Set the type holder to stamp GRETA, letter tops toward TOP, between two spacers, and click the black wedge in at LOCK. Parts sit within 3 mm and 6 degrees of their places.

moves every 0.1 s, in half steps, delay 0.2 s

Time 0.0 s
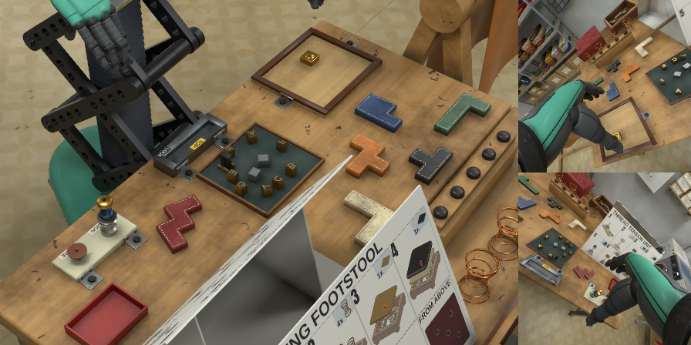C546 R437718525500600500582500443096t515488623i521606624m504606625r487607622l472604602e361726560 L518737594500600500418500557096t515512623i521394624m504394625r487393622l472396602e530709685

hold
Rm500498500
Ri498500500m500481499r500489501l500498501
Ri496500500m500456485r500458494l502476507
Ri495500500m502444462r502436467l506446496
Rm502458456r503448447l507438468
Ri498500500m502481468r502475456l504462454
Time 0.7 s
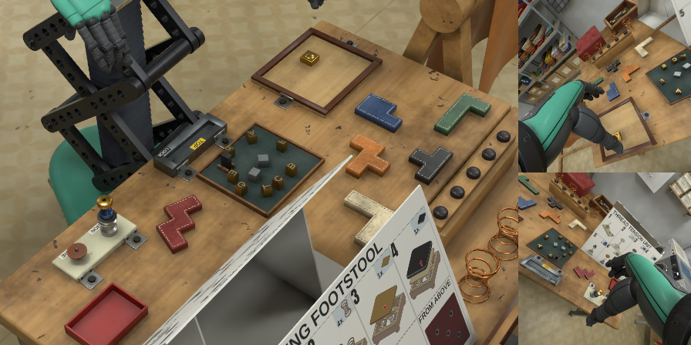C546 R437718525500600500583501443081t515488623i517606624m504562610r488564614l474578609e361726560 L518737594500600500418500557096t515512623i521394624m504394625r487393622l472396602e530709685

Rl502488462
Rm500499494l500500484
Ri500499500m500500495r500501495l501500494
R500508500t500506501i499494501
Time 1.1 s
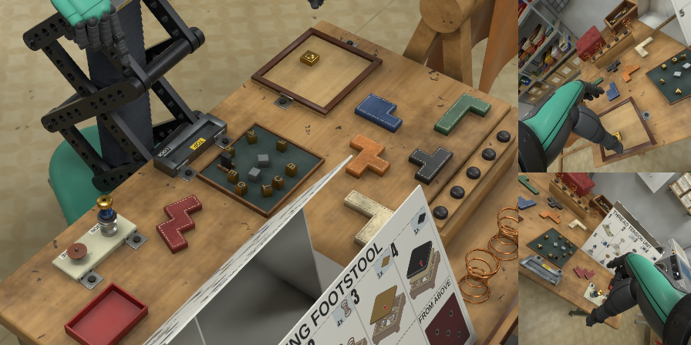C546 R437718525500600500583500443072t515488623i516605624m506543577r490539570l478539561e361726560 L518737594500600500418500557096t515512623i521394624m504394625r487393622l472396602e530709685

R500520500t500511501i499489501
R499542501500500494500t500512501i500485501
R499566501498500487500t500513500i500486500
R500590500498500476500t500513500i500487500
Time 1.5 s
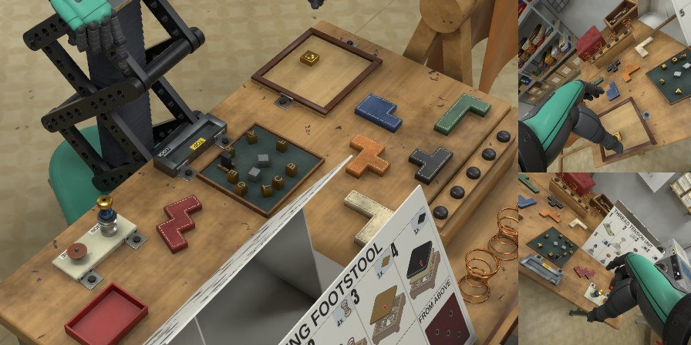C546 R438724525502600500583498444053t515499624i515591625m506543574r490540566l479539559e359729561 L518737594500600500418500557096t515512623i521394624m504394625r487393622l472396602e530710685

R503604500496500463500t500513500i500488500
R513610501494500451500t500513500i500487500e458622595
R526608502491498442500t500512500i500488500e467620612
R543598504492498441500t500510500i500495500e490608605
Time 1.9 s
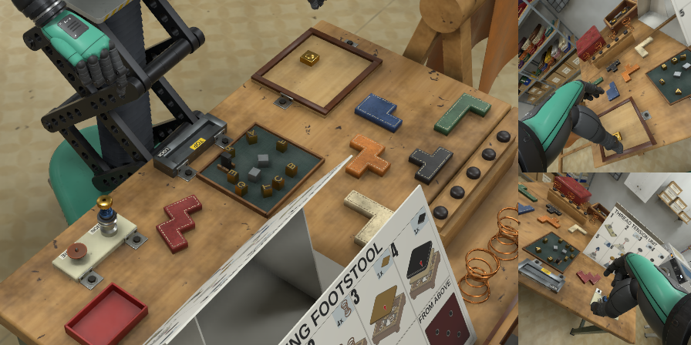C546 R441745525529596497579474444030t515515624i515575625m506543574r490540566l479539559e351750574 L518737594500600500418500557096t515512623i521394624m504394625r487393622l472396602e530710685

R560588504492498444500t500509500i500495500
R577576503493498455500t500502499i500495499
R588566500493498469500t501514497i502481496m500500498r500500498l500501498
R598554501t500501500i500499500m500500501r500501500l500500501
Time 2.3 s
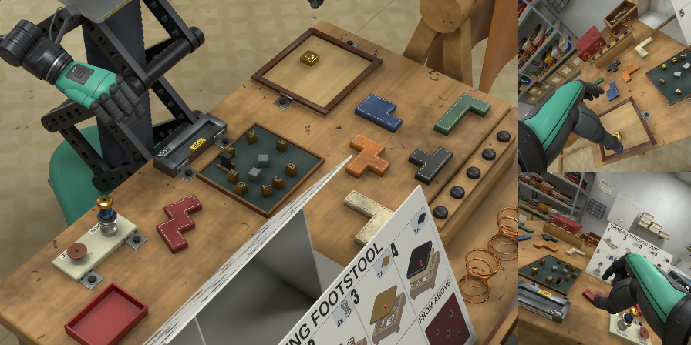C546 R455761525560580493566446448017t515524624i515568625m506543574r490540566l479539559e352769591 L518737594500600500418500557096t515512623i521394624m504394625r487393622l472396602e530709685

R602546502497498500500t501511498i501492498m500500499r500501499l500500499
R609538503499496516500t500495502i499508502m500500501r500500501l500500501
R612534503501496528500
R603526501501496537500
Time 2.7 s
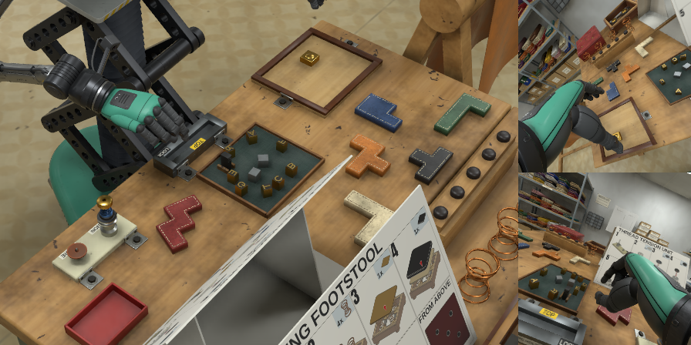C546 R476770526558581494569447450009t516530624i516563624m506543573r490540566l479539559e360770582 L518737594500600500418500557096t515512623i521394624m504394625r487393622l472396602e530709685

R583520498501498540500t499498500
R566516493503500541500
R561516491504502542500e601482444 L499498501
R559518489505502551500e635512464
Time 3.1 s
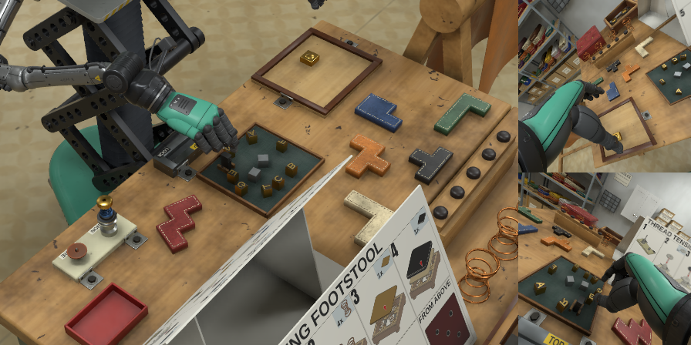C546 R493776526534594497582469451015t515526624i515567625m506543574r490540566l478539559e375760563 L518737594500600500418500557096t515512623i521394624m504394625r487393622l472396602e530709685

R559522495506500555500e648512476
R541522500503500544500
R517520499501500525500
R501514499
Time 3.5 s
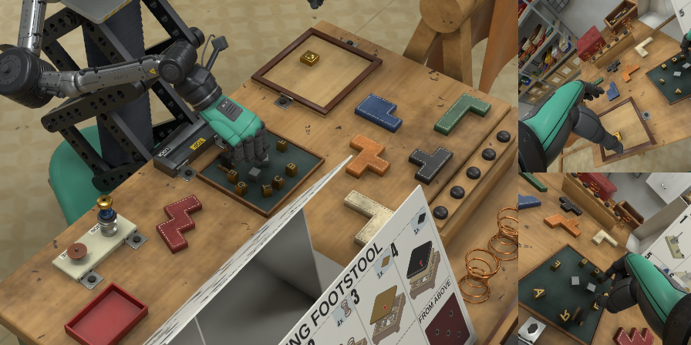C546 R502780526504600501587497451015t515526624i515567625m506543574r490540566l478539559e400761557 L518737594500600500418500557096t515512623i521394624m504394625r487393622l472396602e530709685

R497504497500500503500
hold
hold
R500500500
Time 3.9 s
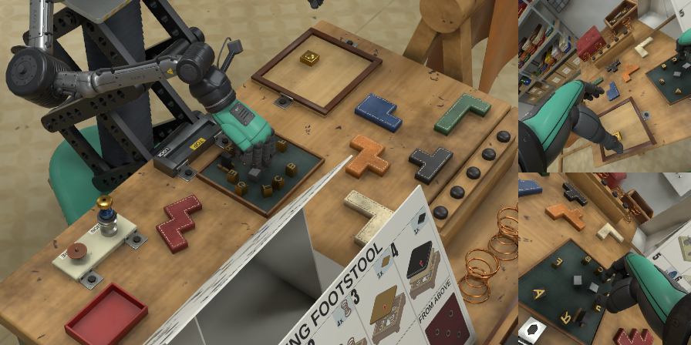C546 R501782526500600501587501451015t515526624i515567625m506543574r490540566l478539559e403761557 L518737594500600500418500557096t515512623i521394624m504394625r487393622l472396602e530709685

R501506501
R506516505
R509526505
R506530503
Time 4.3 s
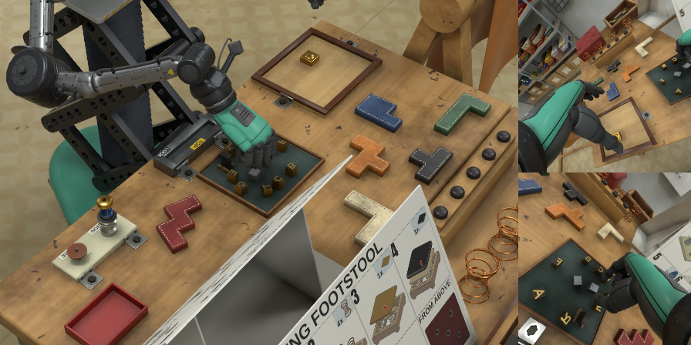C546 R502784527500600501587501451015t515526624i515567625m506543574r490540566l478539559e403761558 L518737594500600500418500557096t515512623i521394624m504394625r487393622l472396602e530709685

R501526501
R499518501
R499508501
hold
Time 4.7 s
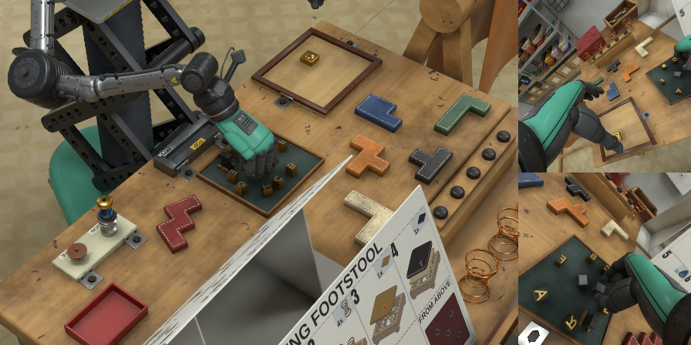C546 R503788527499600501587501451015t515526624i515567625m506543574r490540566l478539559e402763559 L518737594500600500418500557096t515512623i521394624m504394625r487393622l472396602e530710685

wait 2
R500500500t500505500i500496500
hold
Rt500505500i500495500
Rt500504500i500495500
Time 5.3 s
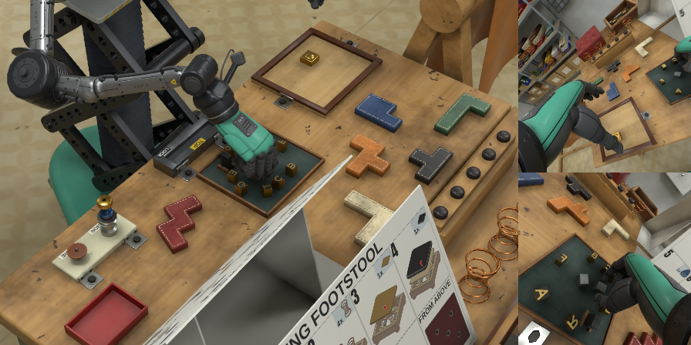C546 R503789527500600501587501451012t515528624i516566625m506543574r490540566l478539559e402763559 L518737594500600500418500557096t515512623i521394624m504394625r487393622l472396602e530709685

Rt500504500i500495500
Rt500501500i500499500
Rt501505498i501494498m500500499r500500499
Rt501511497i502489496m500500497r500500497l500500497
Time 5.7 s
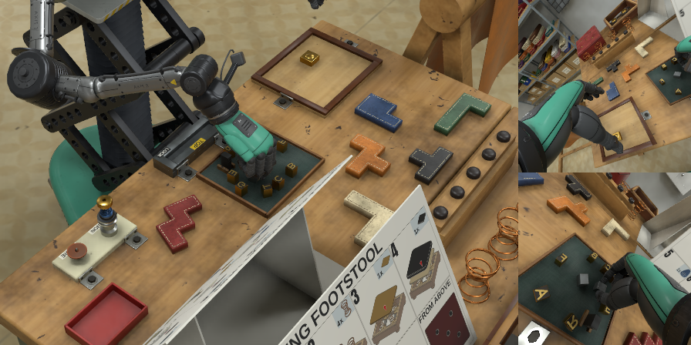C546 R503789527500600501587501451006t515532625i516562626m506543574r490540566l478539559e402763559 L518737594500600500418500557096t515512623i521394624m504394625r487393622l472396602e530709685

Rt501514495i502486495l501500497
Rt501513496i502488496m500500497r500500497
R500492500i502487496m500500497r500500497l501501498
R500482500m500500497l501501498
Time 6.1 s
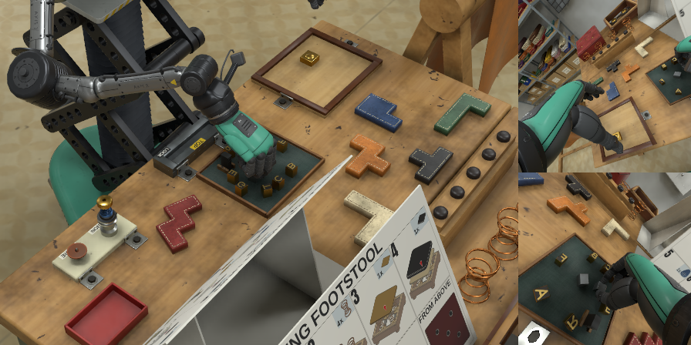C546 R503789527500600501587501451004t515533624i516560625m506543571r490540564l479539557e402763559 L518737594500600500418500557096t515512623i521394624m504394625r487393622l472396602e530709685

R497464506m500500497r500500497l500500498
R491446513t502513496m500500497r500500497l500500498
R476444529500504500500
R455460554500508500500m500500497r500501497l500501498
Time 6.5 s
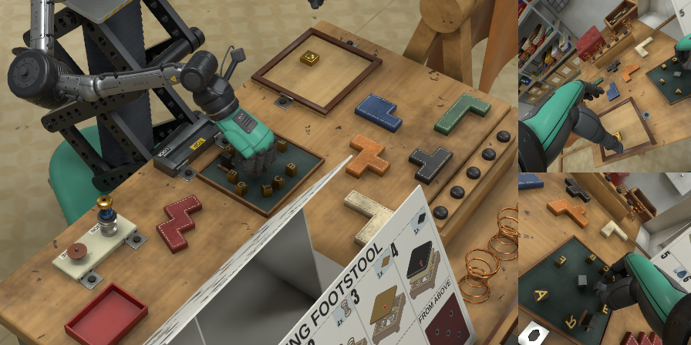C546 R502783528500600501587500451004t515533624i516560625m506544567r490540560l479540554e403762558 L518737594500600500418500557096t515512623i521394624m504394625r487393622l472396602e530709685

R440482576499510501500
R434494583499512501500
R435500582501512501500m500501498r500501499l500501499
R439502577501510501500
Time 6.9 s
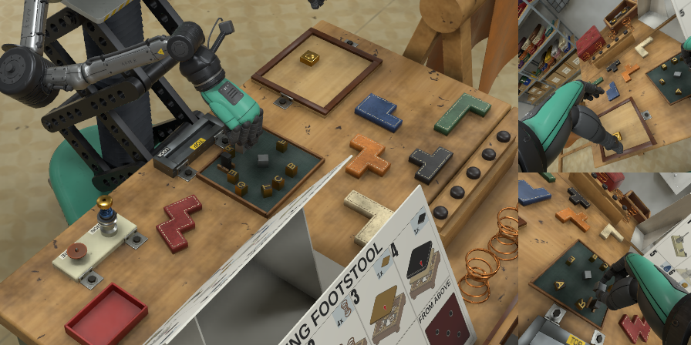C546 R492777541500600499584499445004t515533624i516560625m506544564r490541557l478541552e392761558 L518737594500600500418500557096t515512623i521394624m504394625r487393622l472396602e530710685

R447506566501508501500
R457512552501506501500r499501499
R470518535503504503500
R486520517
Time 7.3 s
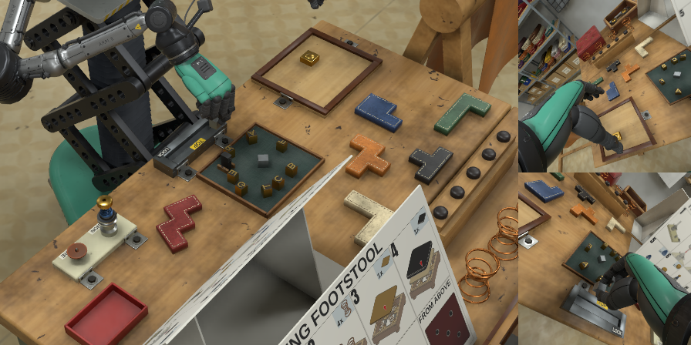C546 R481778554501600499580499440004t515533624i516560625m506545563r490541557l478542551e381759560 L518737594500600500418500557096t515512623i521394624m504394625r487393622l472396602e530710685

R496516504501502501500
hold
hold
hold
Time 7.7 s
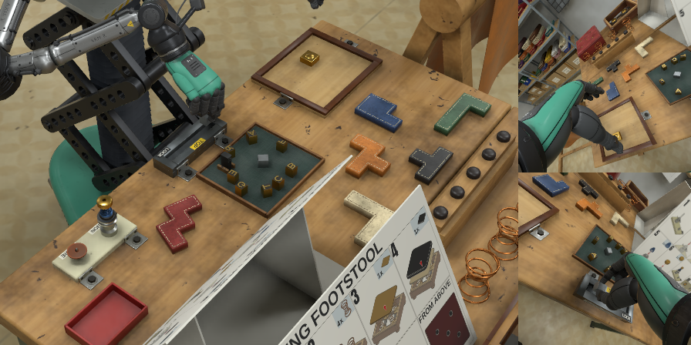C546 R479781556500600500579500439004t515533624i516560625m506545563r490542556l478542551e379759561 L518737594500600500418500557096t515512623i521394624m504394625r487393622l472396602e530710685

R503508506496502499500
R505514510491504497500
R505516510
R503510506
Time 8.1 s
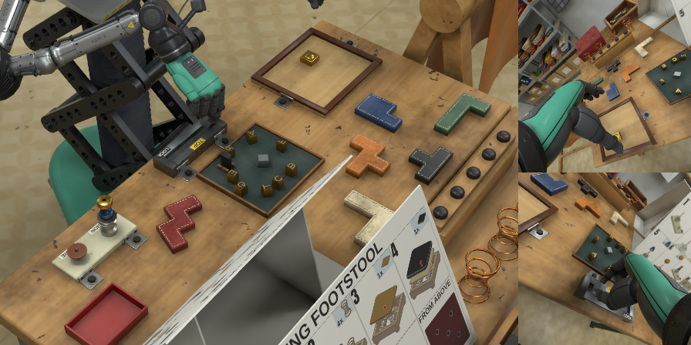C546 R480783557501600497578497437004t515533624i516560625m506545563r490542556l478542551e379760561 L518737594500600500418500557096t515512623i521394624m504394625r487393622l472396602e530709685

R500508503500502500500
R501506501
R501504501
R503502503
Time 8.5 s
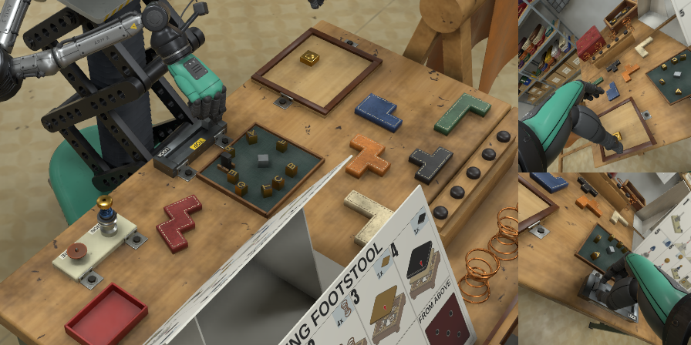C546 R480785558501600497577497437004t515533624i516560625m506545563r490542556l478542551e379761562 L518737594500600500418500557096t515512623i521394624m504394625r487393622l472396602e530709685

hold
hold
hold
Rt501507498i500493498
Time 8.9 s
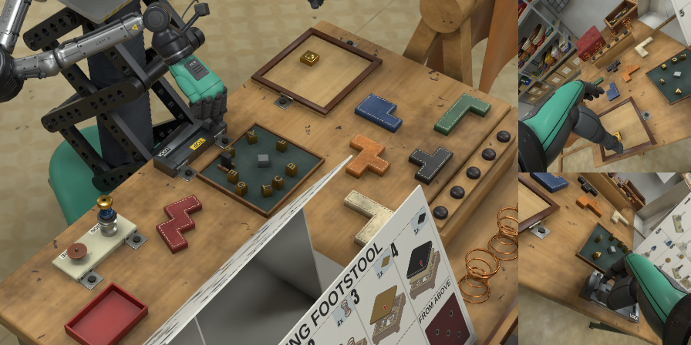C546 R480785558501600497577497437004t515533624i516560625m506545563r490542556l478542551e379762562 L518737594500600500418500557096t515512623i521394624m504394625r487393622l472396602e530709685

Rt499500500i500499500
Rt500499500i500501500
Rt500498500i500502500
Rt500498500i500502500
Rt500498500i500503500
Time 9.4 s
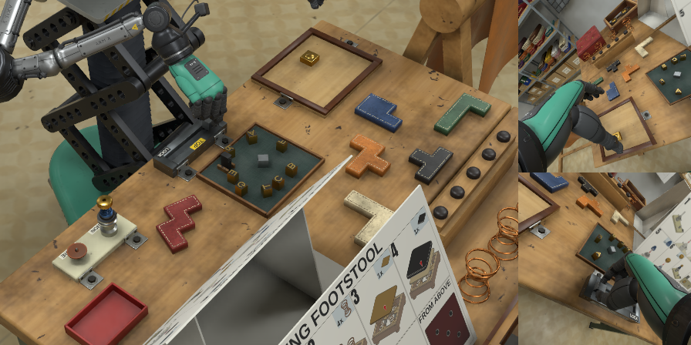C546 R480785558501600497577497437007t515531624i516562626m506545563r490542556l478542551e379762562 L518737594500600500418500557096t515512623i521394624m504394625r487393622l472396602e530709685

Rt501495500i500505500m500500503r500499504l501498502
Rt500496500i499505500m500499504l500499503
Rm500499508r501497504l501498505
Rt500498500m500499507r500499505l500499504
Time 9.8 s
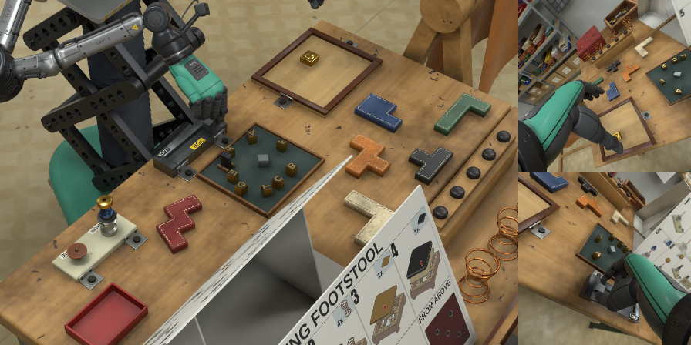C546 R480785558501600497577497437012t515528624i516566626m506544564r490541558l478541552e379762562 L518737594500600500418500557096t515512623i521394624m504394625r487393622l472396602e530709685

R500494500
R500484500r500501503l500500502
R508472497500506500500m500500502r500500502
R524462492500518500500m500500502r500500502l500500502
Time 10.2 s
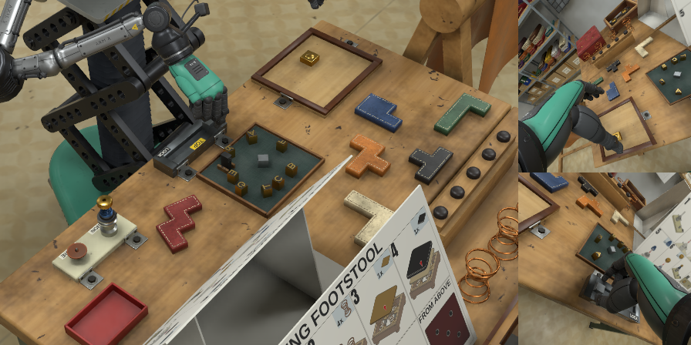C546 R480784558501600497577497437016t515525624i515568626m506543572r490540564l478540557e380762562 L518737594500600500418500557096t515512623i521394624m504394625r487393622l472396602e530709685

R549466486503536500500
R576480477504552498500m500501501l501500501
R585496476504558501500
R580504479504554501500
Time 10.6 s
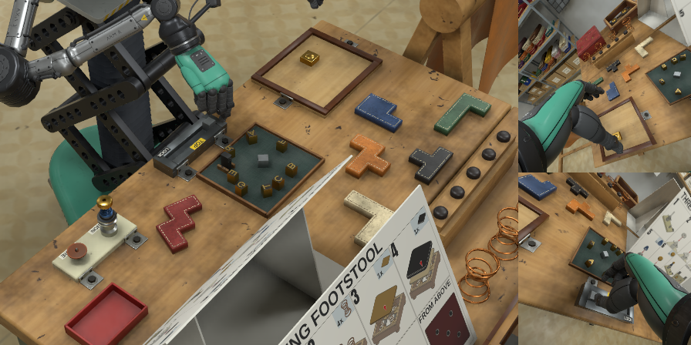C546 R487778556501600498565498424016t515525624i515568626m506543574r490540566l478539559e397766561 L518737594500600500418500557096t515512623i521394624m504394625r487393622l472396602e530709685

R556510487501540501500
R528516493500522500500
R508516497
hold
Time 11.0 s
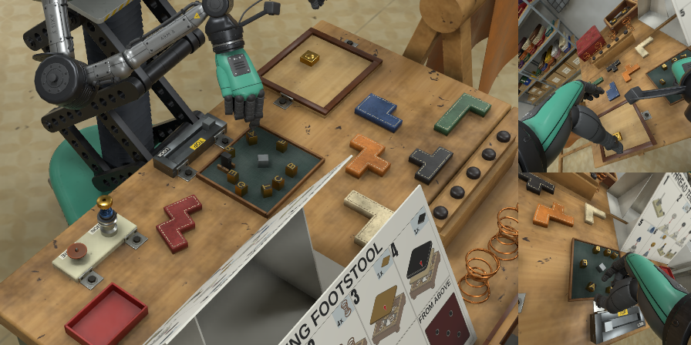C546 R501780552499600501536501407016t515525624i515568626m507544574r490540566l479540559e416769564 L518737594500600500418500557096t515512623i521394624m504394625r487393622l472396602e530709685

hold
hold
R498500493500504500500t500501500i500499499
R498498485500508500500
